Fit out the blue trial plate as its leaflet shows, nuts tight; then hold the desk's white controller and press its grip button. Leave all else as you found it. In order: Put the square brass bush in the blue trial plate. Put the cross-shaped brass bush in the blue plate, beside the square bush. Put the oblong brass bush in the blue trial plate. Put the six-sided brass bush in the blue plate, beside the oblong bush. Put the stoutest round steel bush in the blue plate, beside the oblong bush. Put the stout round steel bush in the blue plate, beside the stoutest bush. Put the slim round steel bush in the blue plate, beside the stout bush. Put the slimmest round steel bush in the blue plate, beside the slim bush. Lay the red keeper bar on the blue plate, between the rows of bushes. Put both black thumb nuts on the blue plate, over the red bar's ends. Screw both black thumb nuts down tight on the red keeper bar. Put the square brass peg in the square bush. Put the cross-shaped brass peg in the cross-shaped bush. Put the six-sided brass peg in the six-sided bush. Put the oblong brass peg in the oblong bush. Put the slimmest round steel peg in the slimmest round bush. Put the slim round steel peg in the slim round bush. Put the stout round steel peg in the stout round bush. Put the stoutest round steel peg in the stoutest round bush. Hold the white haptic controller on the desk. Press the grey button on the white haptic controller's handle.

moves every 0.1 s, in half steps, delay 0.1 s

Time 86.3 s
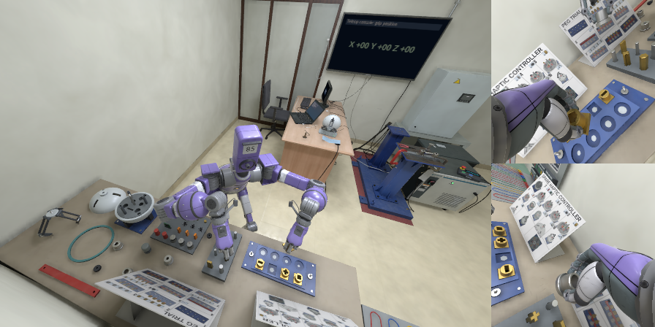C539 R488688340500600500533500405029t515525624i524569625m506569625r490543556e415675378 L560708354500600501558499582028t515475624i524432625m506432625r489457556e610688431

L468526473497538500500
L466526475499538502500
L468526473500538500500
L468526473500538500500
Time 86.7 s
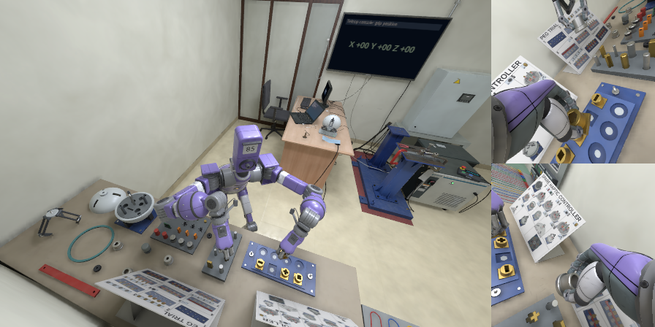C539 R488688340500600500533500405029t515525624i524569625m506569625r490543556e415675378 L554713349500600500577500563028t515475624i524432625m506432625r489457556e604692423

L466526475500540500500
L468528476500540500500
L472538477498534499500
L475548480498528499500
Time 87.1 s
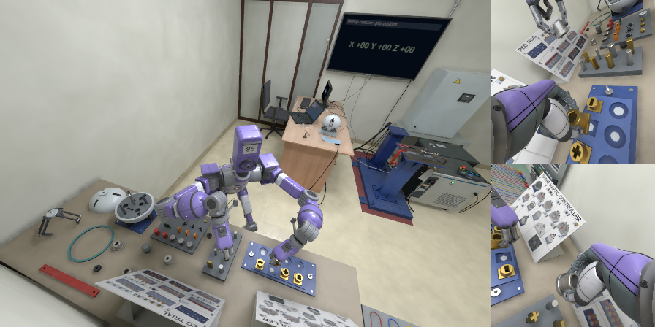C539 R488688340500600500533500405029t515525624i524569625m506569625r490543556e415675378 L547720344500600500592500540028t515475624i524432625m506432625r489457556e596695415

L485554487498518499500e482516485
L493554496
L500548500500502500500
L502540501
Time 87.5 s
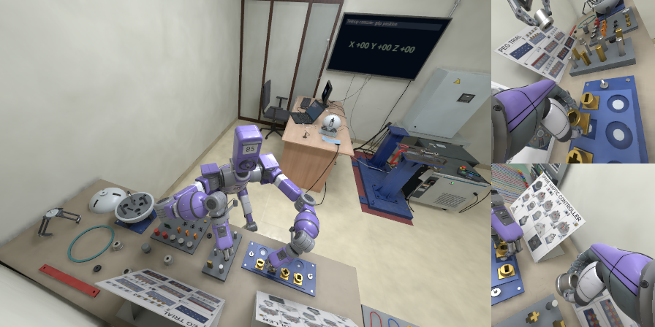C539 R488688340500600500533500405029t515525624i524569625m506569625r490543556e415675378 L545731342501600499595499532028t515475624i524432625m506432625r489457556e594700414

L500524500
hold
hold
hold
hold
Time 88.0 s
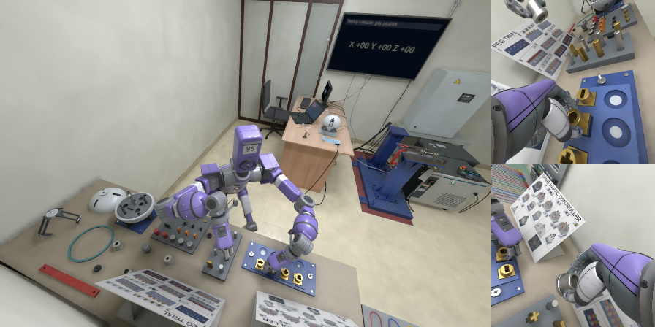C539 R488688340500600500533500405029t515525624i524569625m506569625r490543556e415675378 L545734342501600500595500532028t515475624i524432625m506432625r489457556e594702414

L503506500
L503512500501500498500
L501516498
L498512499
L500512500
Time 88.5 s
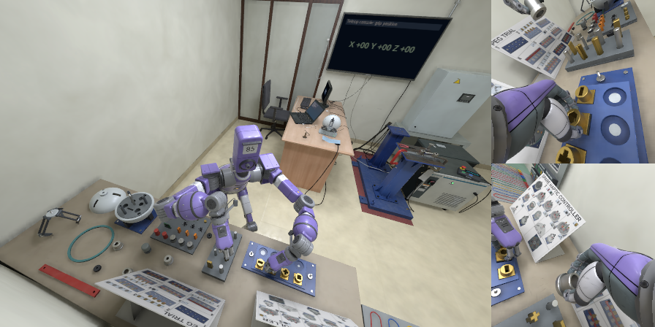C539 R488688340500600500533500405029t515525624i524569625m506569625r490543556e415675378 L546737342501600500595499532028t515475624i524432625m506432625r489457556e593703414

L500514500
hold
hold
hold
